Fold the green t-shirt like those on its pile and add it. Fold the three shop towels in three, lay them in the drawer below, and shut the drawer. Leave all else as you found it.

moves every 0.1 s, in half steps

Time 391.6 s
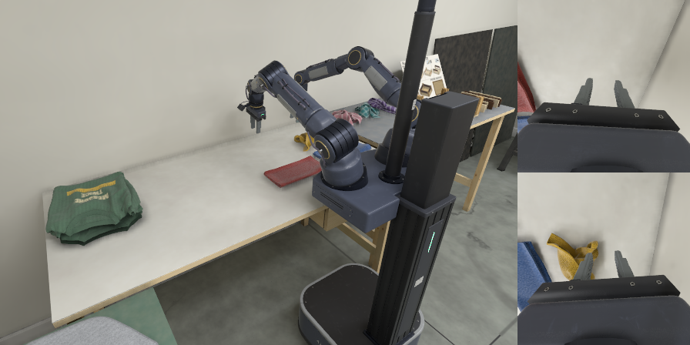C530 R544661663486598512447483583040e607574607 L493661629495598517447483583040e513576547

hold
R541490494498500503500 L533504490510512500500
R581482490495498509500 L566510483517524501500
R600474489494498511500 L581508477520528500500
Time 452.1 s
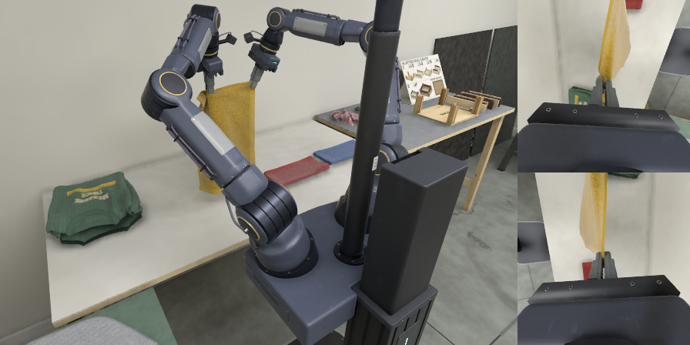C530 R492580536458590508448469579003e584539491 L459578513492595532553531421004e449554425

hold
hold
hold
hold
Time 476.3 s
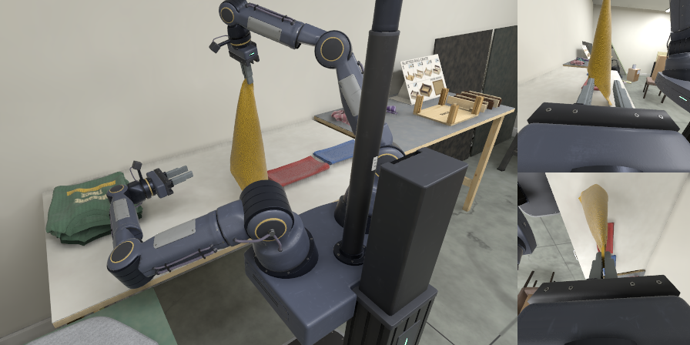C530 R491574525514596526445486583003e551543481 L439639491583491554555500416035e424642388

hold
hold
hold
hold
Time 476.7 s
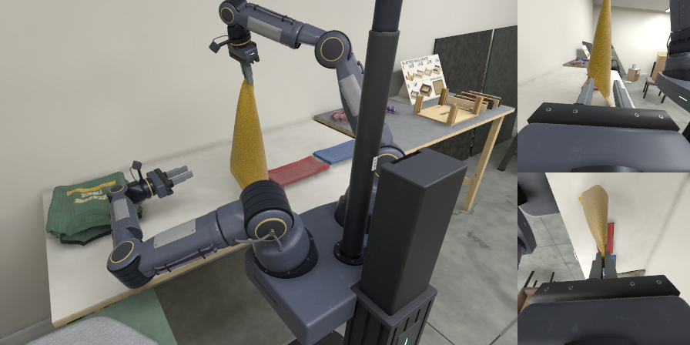C530 R491574525514596526445486583003e551543481 L439639491583491554555500416035e424642388

hold
hold
hold
hold
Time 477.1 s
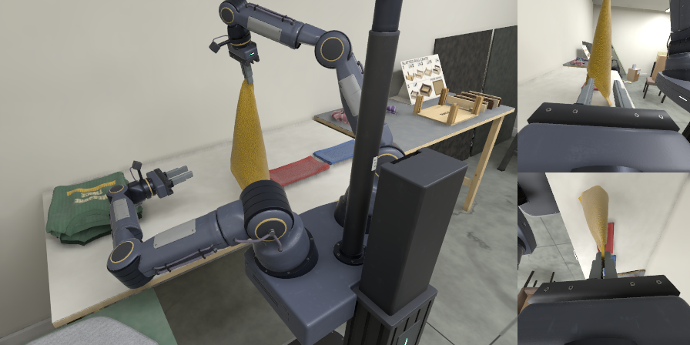C530 R491574525514596526445486583003e551543481 L439639491583491554555500416035e424642388

hold
hold
hold
hold
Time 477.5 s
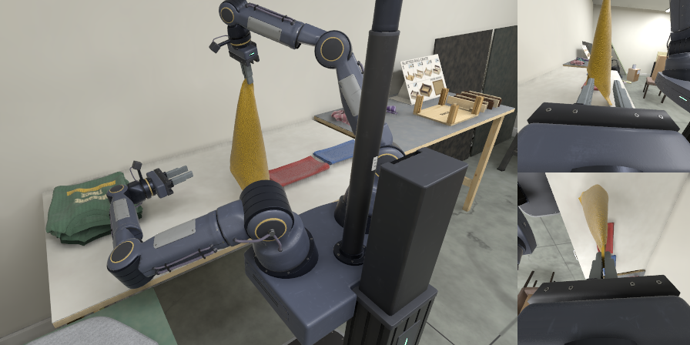C530 R491574525514596526445486583003e551543481 L439639491583491554555500416035e424642388

hold
hold
hold
hold
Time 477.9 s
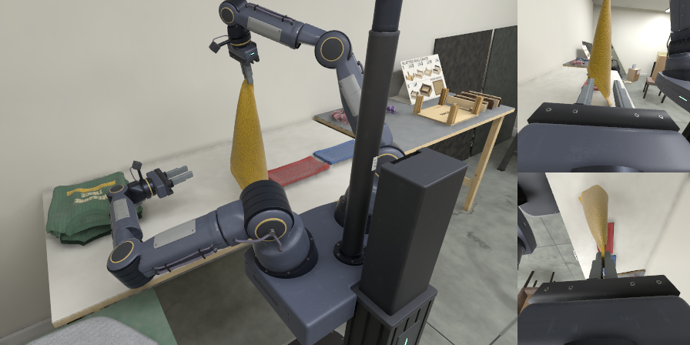C530 R491574525514596526445486583003e551543481 L439639491583491554555500416035e424642388

hold
hold
hold
hold
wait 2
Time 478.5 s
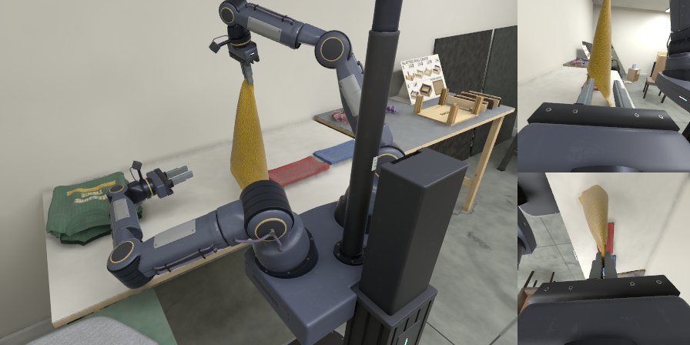C530 R491574525514596526445486583003e551543481 L439639491583491554555500416035e424642388

hold
hold
hold
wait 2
R503498500
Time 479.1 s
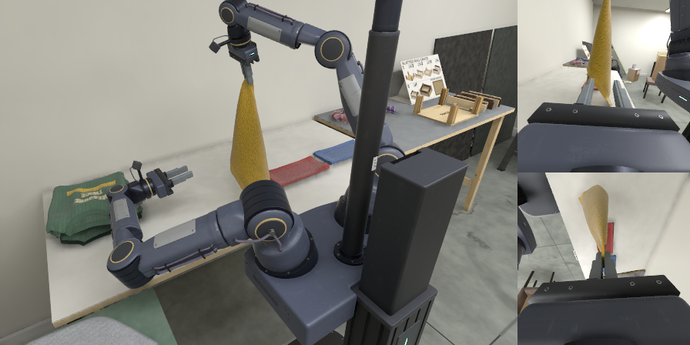C530 R491574525514596526445486583003e551543481 L439639491583491554555500416035e424642388

R502498501500494500500 L502498497
R500498503501488498500 L501498496499500502500
R498496503502484497500 L501498493
R496496505502484497500 L499500492499500502500
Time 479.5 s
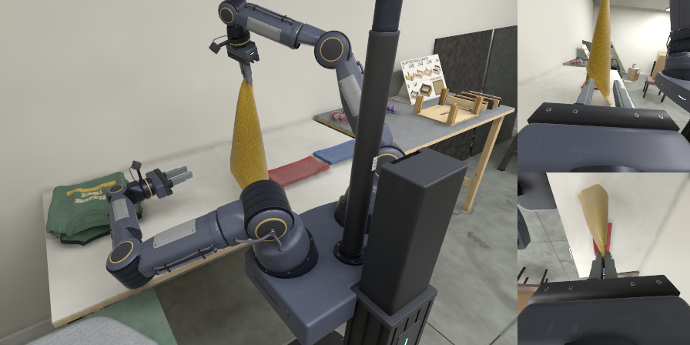C530 R490574526513595528438486577003e551543481 L438639490583492554555500416035e424642387

R496496505502482497500 L499500492499500502500
R496498505502482497500 L501500493
R495496506502480497500 L501500493500500503500
R495496506502480497500 L499500492499500504500
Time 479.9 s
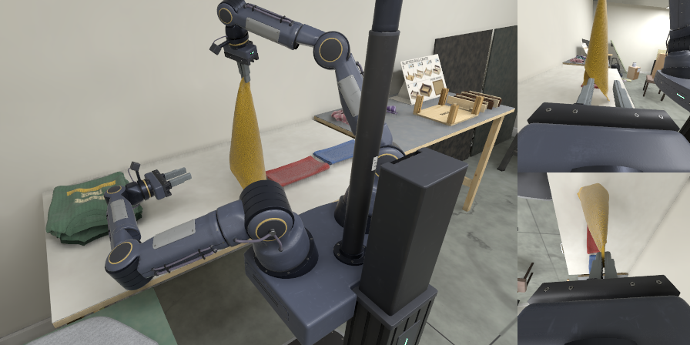C530 R488573527512594532427487567003e550543481 L438640488584494555555500416035e424641386

R495496506502478497500 L500500490
R495498506502478497500 L500500490499500502500
R495496506502478497500 L500500490499500502500
R495496506504476495500 L500500490498500503500
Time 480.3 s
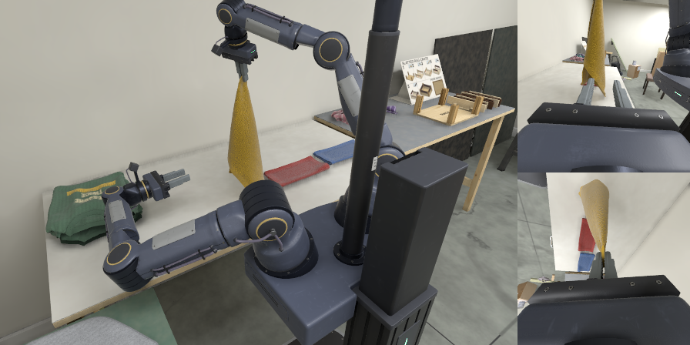C530 R486573529509593535417488554003e550543481 L437640486584495555555500416035e424641384

R494496508504474495500 L499502489
R494496508504474495500 L499502489499500502500
R494496508504474495500 L499502489498500503500
R492496507502472497500 L500502490
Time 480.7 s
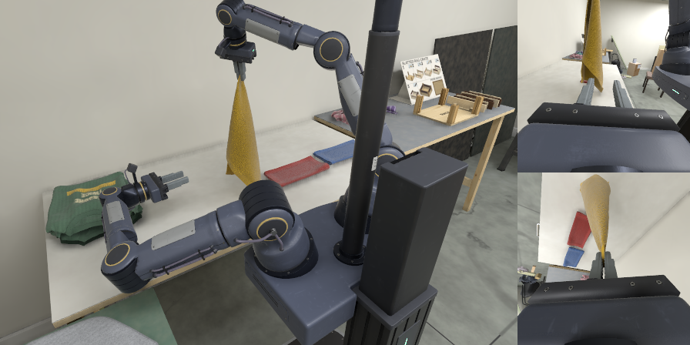C530 R484572531505592539407490535003e550543481 L436641484584498555555500416035e424640382

R492496507502470497500 L501502488499500504500
R494498508504472495500 L501502488
R493498509505470494500 L500502487498500503500
R493498509504470495500 L500502487
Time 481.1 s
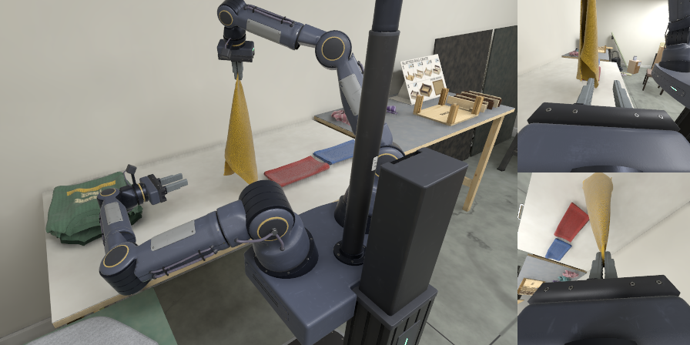C530 R481572533500591542401493514003e552543482 L435642482584500555555500416035e424639380

R493498509504470495500 L500502487498500503500
R491498511504468495500 L500502487
R491498511504468495500 L501502488499500504500
R490498513504468495500 L503504487e503506492
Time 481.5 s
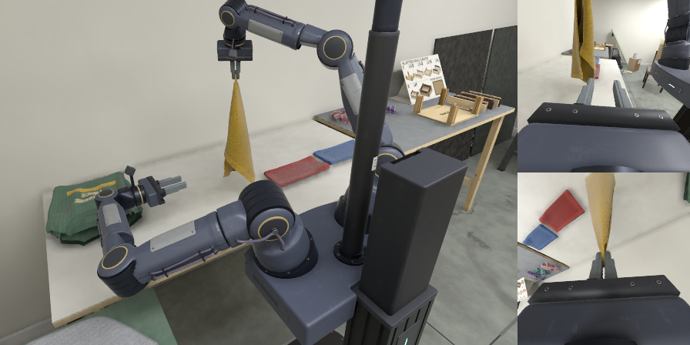C530 R478572535493590543401497490003e553543483 L435643479584503555555500416035e424638378

R490498513505468494500 L503504487498500503500
R490498513505466494500 L501504488498500503500
R490498513504466495500 L501502488498500503500
R492498514504466495500 L503504487498500503500
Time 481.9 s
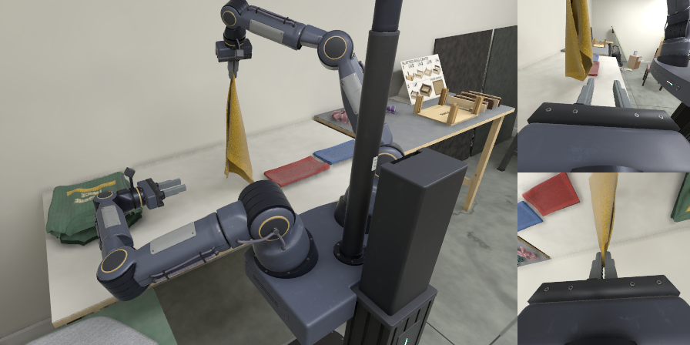C530 R475572538486589543406503465003e553544485 L435644476583506555555500416035e424638376

R490498513504464495500 L505504487498500503500
R491498508505464494500 L505504487499500504500
R492498507505466494500 L504504488499500504500
R494498505504466495500 L506504489498500503500
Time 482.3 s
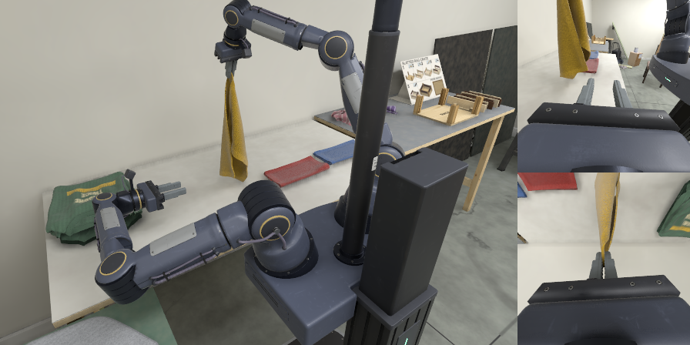C530 R473572540479588542419508442003e554544488 L435645474583508555555500417035e425637373

R495498503504466495500 L507504488498500503500
R497500500504468495500 L507504488498500503500
R501504496502476494500 L507504488498500503500
R502510491498488496500 L507506491498500503500
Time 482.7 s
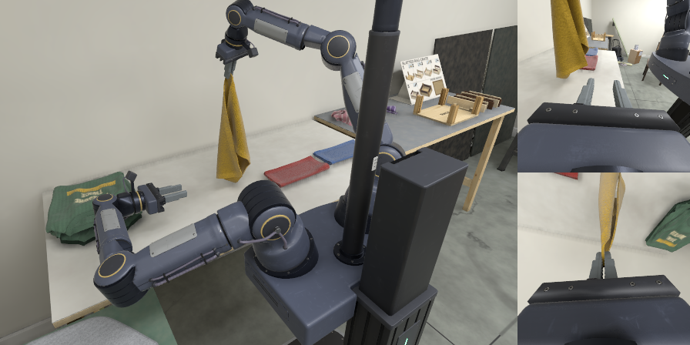C530 R472573540474589539433513427003e556545490 L436647471583511555555500417035e426636370

R504520488498494496500 L509506489499502504500
R507530485498496496500 L509504489499502504500
R509534482498496496500 L510504490498500503500
R509538479497494498500 L510506490498500503500
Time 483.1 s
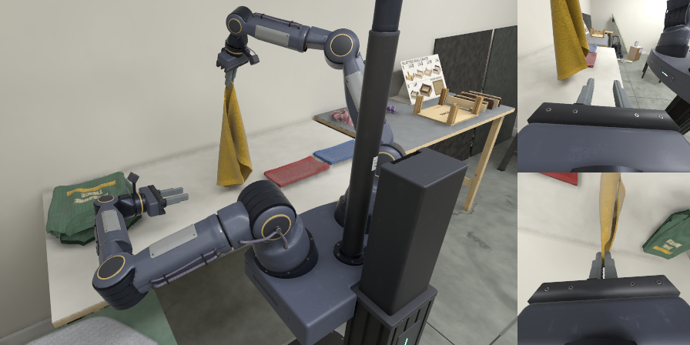C530 R472580537476590536436514424003e558544490 L438648469583514554555500416035e426635368

R510542475497494498500 L509506489498500503500
R511544473498494496500 L509506489498500503500
R511542473498494496500 L510508487498500503500
R512540471498494496500 L510508487499500504497
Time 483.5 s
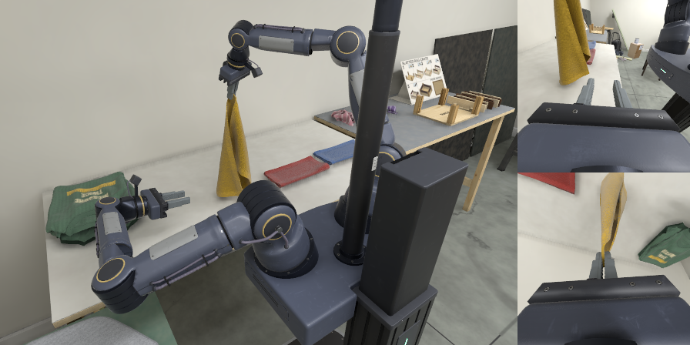C530 R474589532477591534440514421003e562542490 L439650467583517554555500416035e427635366

R512534471498494496500 L509506489499500504497
R511532470498494496500 L509506489498500503500
R509528472497494498500 L510508490498500503497
R509524472497494498500 L510508490498500503500
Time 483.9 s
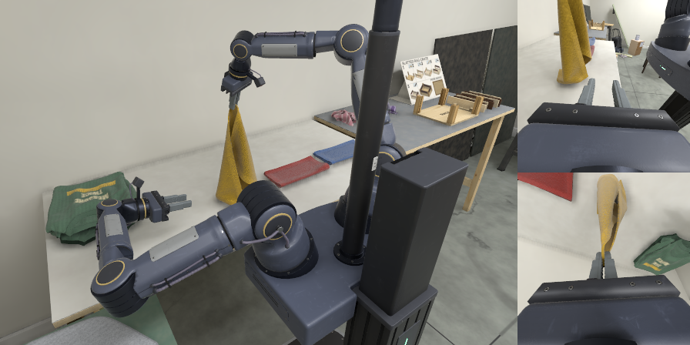C530 R475597525478592531444514418003e565541489 L441652465582520554555500416032e428634363

R511522470498494496500 L509506489499500504500
R510520467498494496500 L509506489499500504500
R511518466498496496500 L509508489498500503500
R511518466498496496500 L509508489
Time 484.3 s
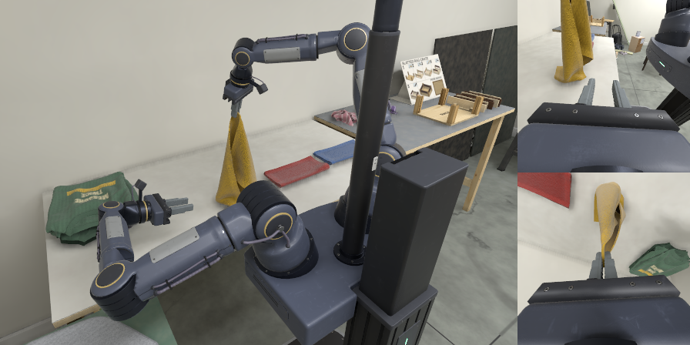C530 R477601518480593529448515416003e566540488 L442654462582522553555500416032e429634361

R511518466498494496500 L509506489499500502500
R513516464497494498500 L510506490498500503500
R511514463497494498500 L510508490498500503500
R511514463498494496500 L509508489498500503500
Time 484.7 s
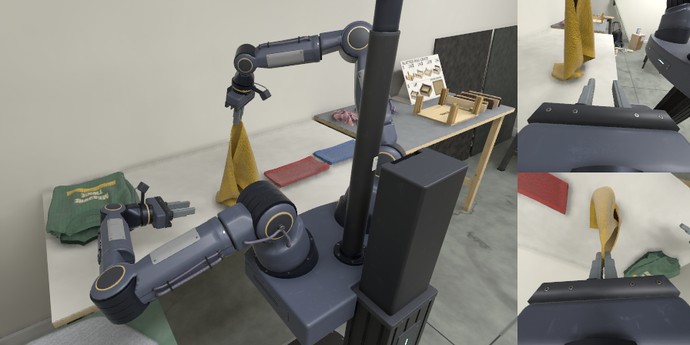C530 R479605511481594527452515414003e568539487 L444656460581525553555500416032e430633359

R511514463498496496500 L509506489
R513514464498496496500 L507506491500500503500
R513512464498496496500 L507506491499500504500
R511510466497496498500 L509506492e505506494
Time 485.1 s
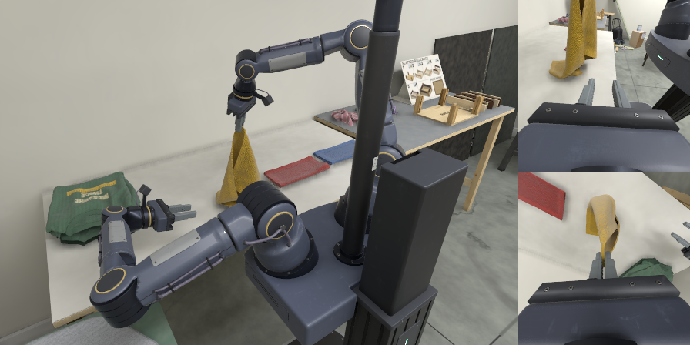C530 R481608503483595525455515412003e568538485 L445658458581527553555500416032e431633357

R511510463498496499500 L509506492499500502500
R511510463500496497500 L509506492499500502500
R511508466500496497500 L507506491498500503500
R512508469497496498500 L506506492
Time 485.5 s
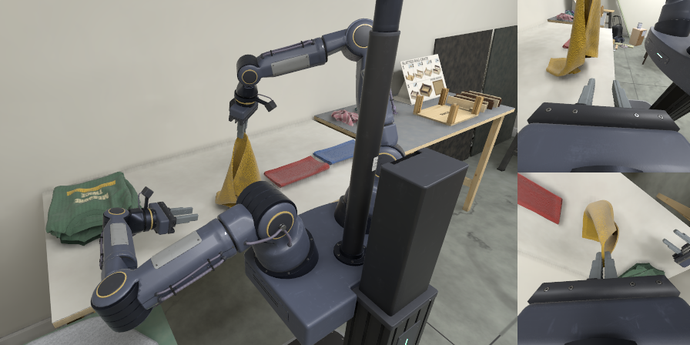C530 R483611496484596524458515411003e569537484 L446659457580529553555500416032e432633355

R510506467497496498500 L506504492499500502500
R510506467500496497500 L508504493
R509506469500496497500 L508504493499500502500
R511506470 L508504493
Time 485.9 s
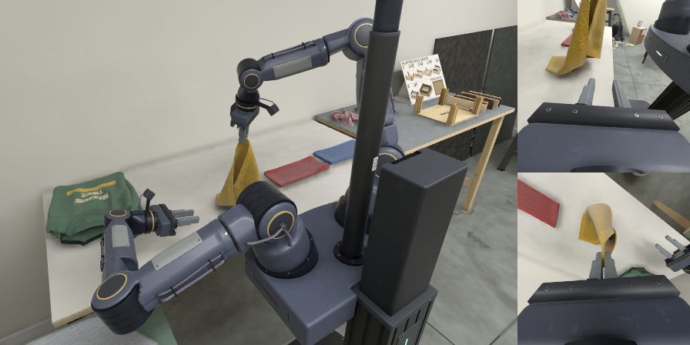C530 R485613489486596523461515409003e569537482 L447661455580530552555500416032e433633354

R509504472498498499500 L505504494500500503500
R510502475498496499500 L505504494500500503500
R507502485 L505502497499500502500
L504500498
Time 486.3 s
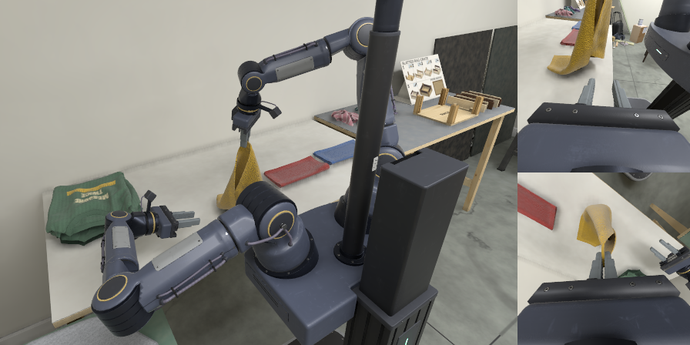C530 R486613485486597522462515409003e570536481 L448662454579531552555500416032e433633353

R503498500
hold
hold
hold
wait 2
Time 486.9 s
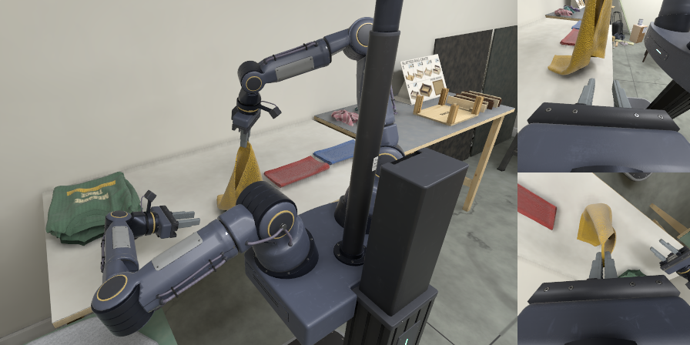C530 R486613485486597522462515409003e570536481 L448662454580531552555500416032e433633353

R506498495503500502500 L506498495
R511498489506500505500 L513500490
R515498484509500507500 L517500485
R518498481512500507500 L518500484
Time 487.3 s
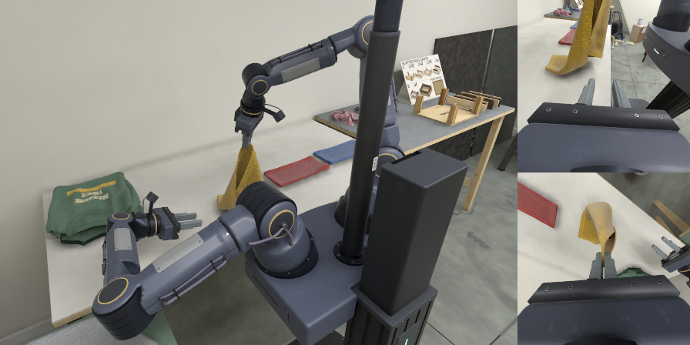C530 R488613482482595527461518410003e572535480 L450662452580531552555500416032e434633351

R519496479514500508500 L519500482
R520496478515500509500 L519500482
R520496478517500511500 L523500480
R520498478517500511500 L523500480
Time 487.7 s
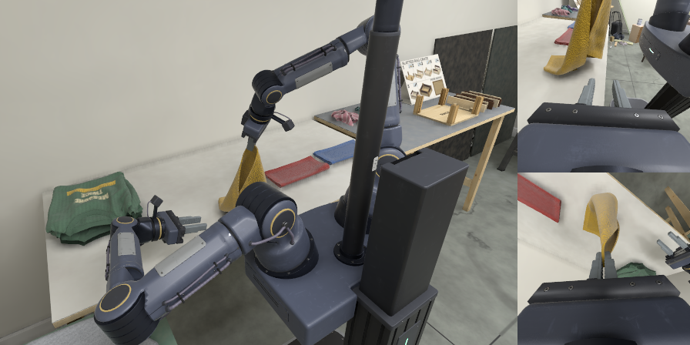C530 R492613478475589538460526412003e577533475 L454662448579531552555500417032e437632346

R521496476515500509500 L522500479
R520496478515500509500 L520500480
R519496479514500508500 L519500482
R518498481512500507500 L518500484e515504484
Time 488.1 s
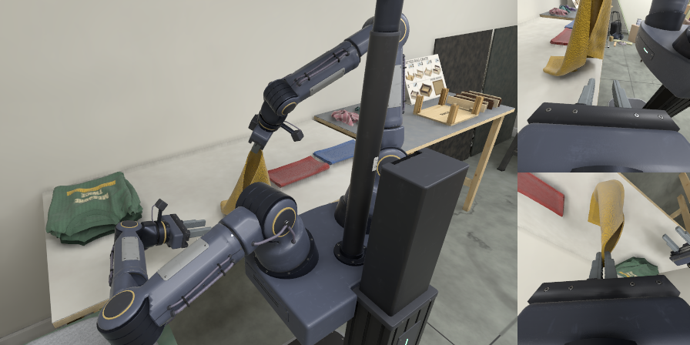C530 R495612473469583547457532415003e580531471 L458663444579531552555500416032e441632342

R515496484512500507500 L517500485e514504485
R513496487509500507500 L514500488e510502490
R509498492
hold
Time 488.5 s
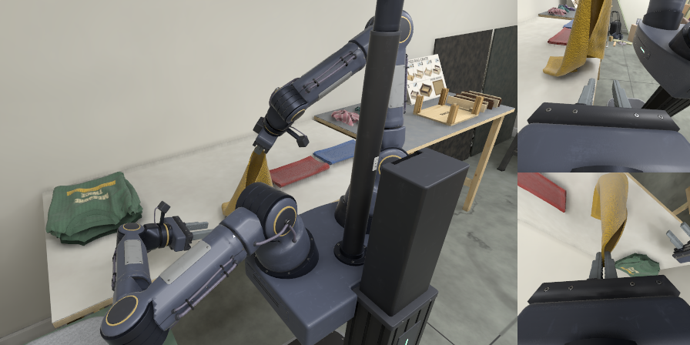C530 R497612471466579551456535417003e581531469 L460663442579531552555500416032e443632340

hold
L503498500
hold
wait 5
L515478507498500503500
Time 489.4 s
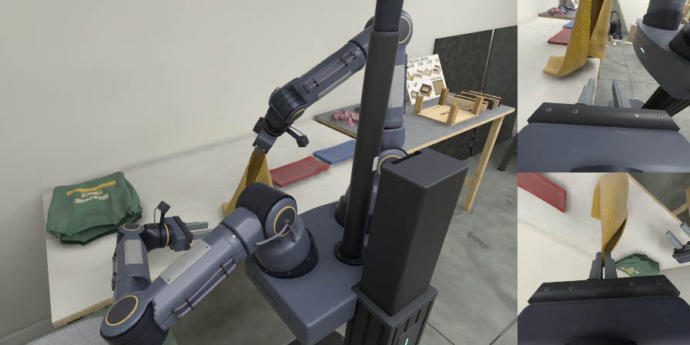C530 R497612471466579551456535417003e581531469 L460663442580531552555500416032e443632340

L526456515497502508503
L529448518495502509500
L532448517495500509505
L534448519495500509500
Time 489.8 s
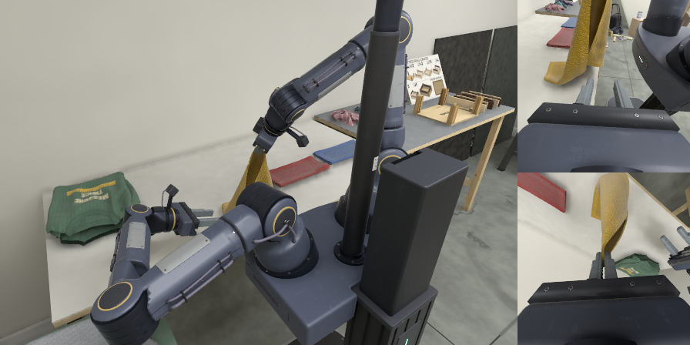C530 R497612471466579551456535417003e581531469 L466653446578537551554500416037e440624341

L535446520495502509500
L535448520493502509500
L535452520493500509504
L537454521494500511500e484452523
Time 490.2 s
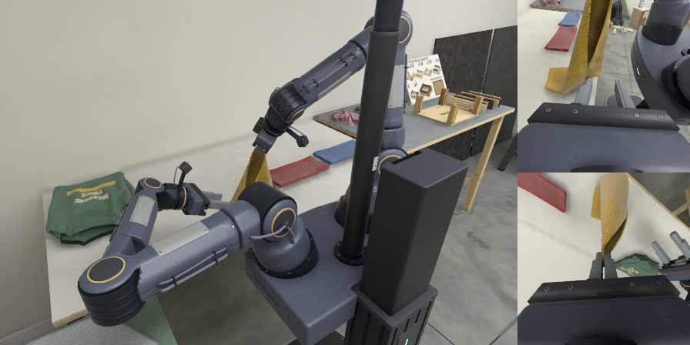C530 R497612471466579551456535417003e581531469 L473642450575545548554500416041e436612344

L538458522493502512503e482452526
L537464521493502512500e484446530
L537466521493500512500
L537472521493500512500
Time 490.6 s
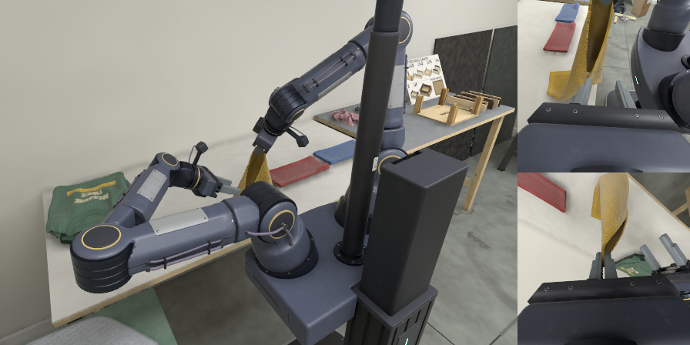C530 R497612471466579551456535417003e581531469 L480634455571555544553500415044e432599351

L535478520492502514505
L535484520492502514500
L535492520492502514500
L535502517494502511500
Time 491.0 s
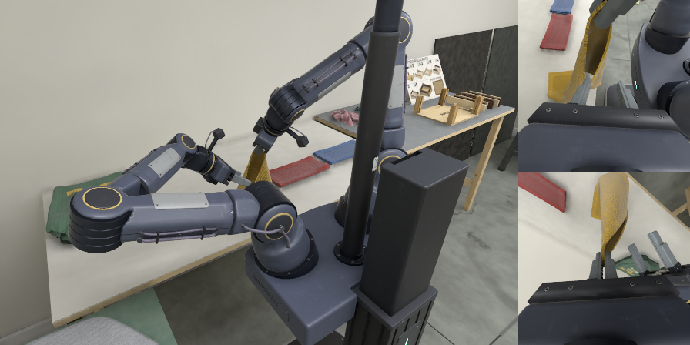C530 R497612471466579551456535417003e581531469 L487630460565565539552500414049e431586361

L532512517
L530524516
L530530516
L530530516
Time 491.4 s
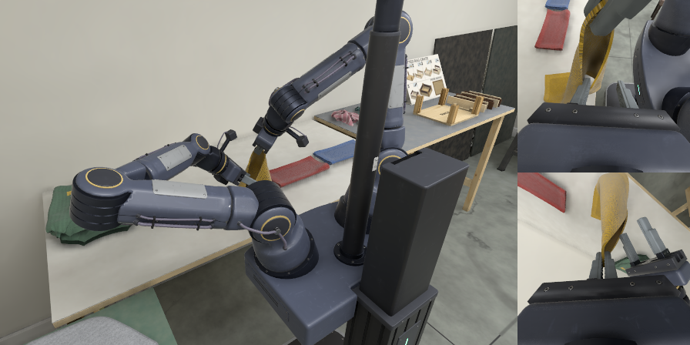C530 R497612471466579551456535417003e581531469 L494635464564567538552500414049e428583370

L532526515
L527524514
L520524510
L512530504
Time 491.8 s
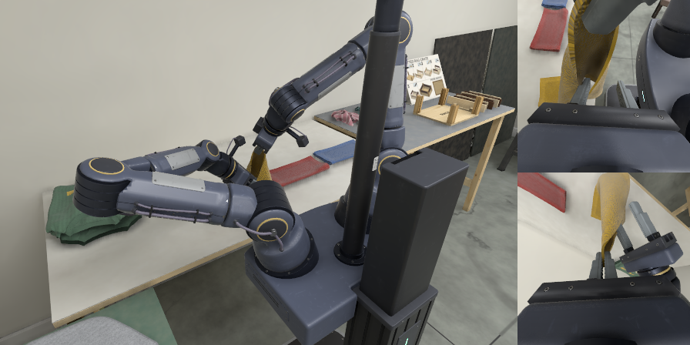C530 R497612471466579551456535417003e581531469 L499641467564566538551500414049e426582378

L503540500
L498546499
L497550498
L494550498
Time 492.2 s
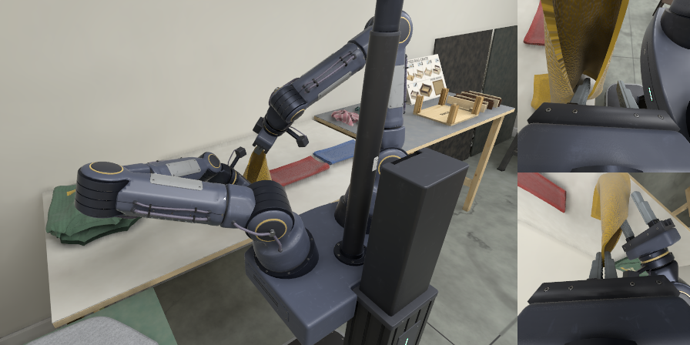C530 R497612471466579551456535417003e581531469 L499651467564566538551500414049e424586381

L492548497
L496544492
L497542488
L498538480
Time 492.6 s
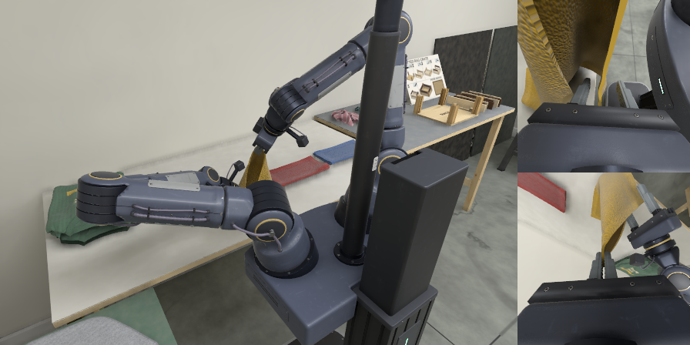C530 R497612471466579551456535417003e581531469 L497661466564566538551500414049e422592381

L497534478
L496526476
L493520477501498498500
L490512474504498495500
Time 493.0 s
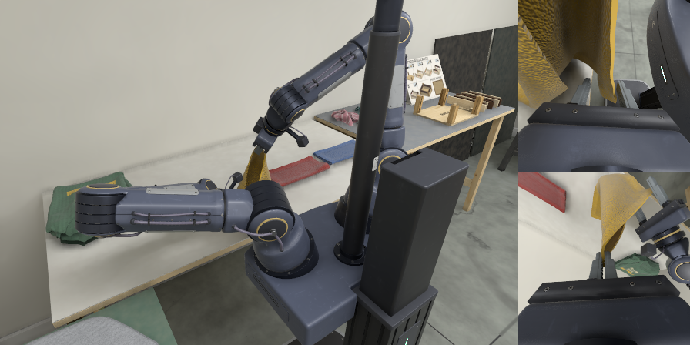C530 R497612471466579551456535417003e581531469 L496667461564566539552500414049e422596376

L487510472506500492497
L484506472505500491500
L481502475505498491500e520544435
L480500480506498492495e524546440
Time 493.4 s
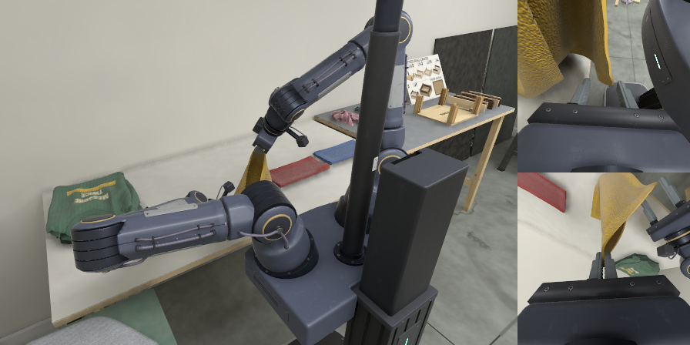C530 R497612471466579551456535417003e581531469 L492669455568560542553500415049e426606362

L480496484507498491500e525542448
L480494487506500489497
L479494488507500488495
L477494490506498489500
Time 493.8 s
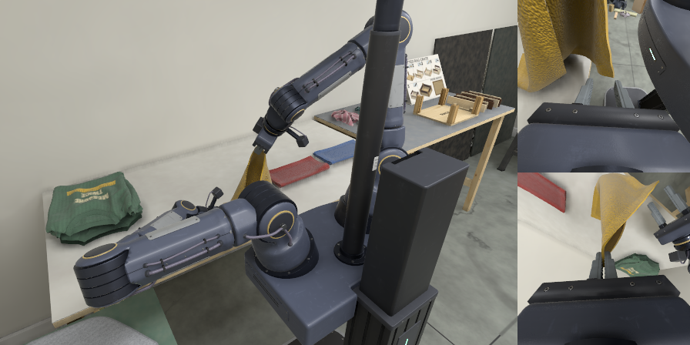C530 R497612471466579551456535417003e581531469 L487669452572552546553500415039e431615351

L479492491506498489500
L481490492505500491500
L479490494506500492496
L478490496506498492500
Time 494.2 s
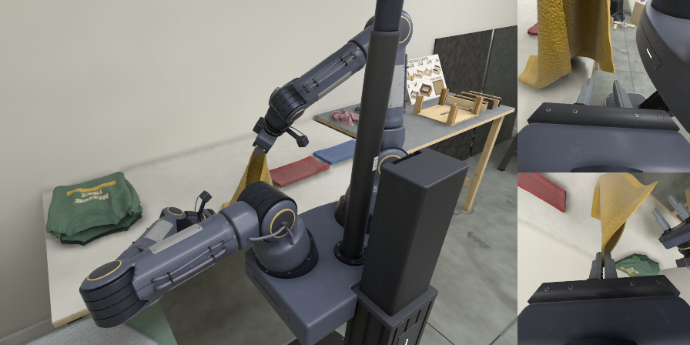C530 R497612471466579551456535417003e581531469 L482667450575544548554500416035e435619346

L480490497505498491500
L482488496503500492500
L482488496505500494500
L490492500
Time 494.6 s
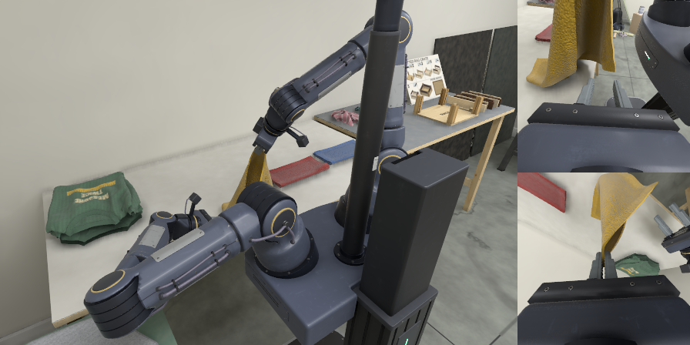C530 R497612471466579551456535417003e581531469 L477665449578538551555500416035e437622344

hold
hold
hold
hold
R497498500500502500500 L495498494500496500500
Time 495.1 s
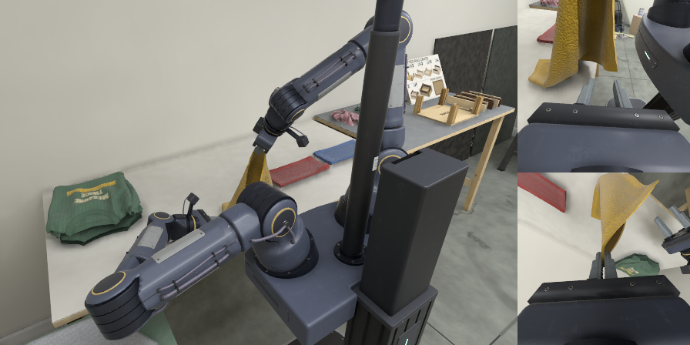C530 R497612471466579551456535417003e581531469 L476664449578537551555500416035e437622344

R492498504497504500500 L485498486501490498500
R486498505494504501500 L479496481501486498500
R484498508494506501500 L478496480501484498500
R481498508494506501500 L478496483501484498500
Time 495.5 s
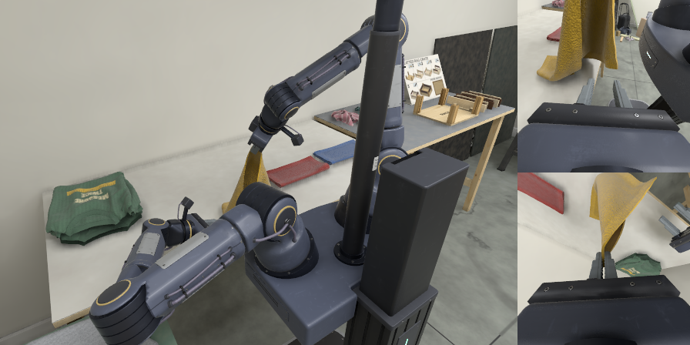C530 R494612472468581550454532418003e578531470 L472664446573536558562500422035e443622337

R478498508492506501500 L480496484502482497500
R478498508492508501500 L486496489504480498500
R478498508492508501500 L492498494503480500503
R478498508493508502500 L496498499501482498500
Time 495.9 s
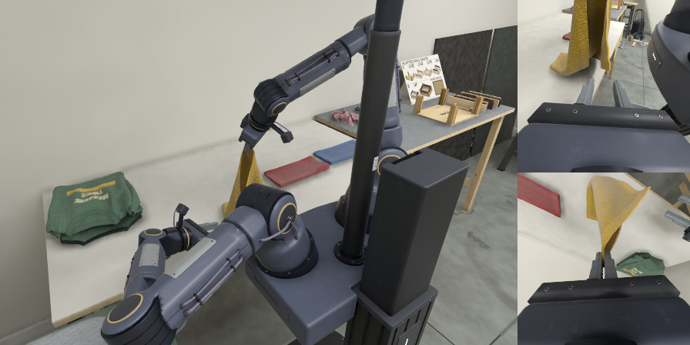C530 R488612473470584546449527418003e574532471 L468663443564534569573501432035e451622330

R478500508493508502500 L497498500502482497500
R479498507493506502500 L497498500502482497500
R482498506493506502500 L497500500501484498500
R486498505494504501500 L499500502501488498500
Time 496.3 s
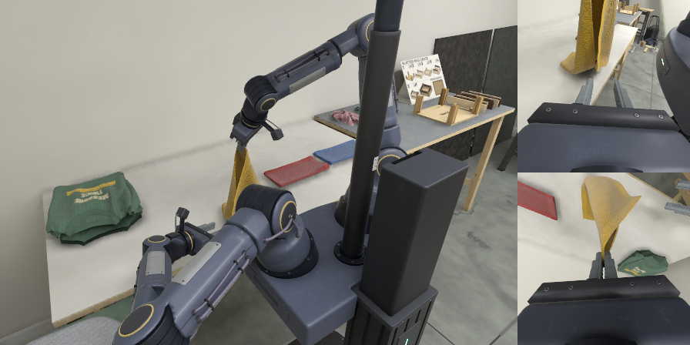C530 R483612475472586543444522420003e569533472 L467663443555531577581500442038e457622326

R489498504494504501500 L500500500501490498500
R495498503
hold
R503498500
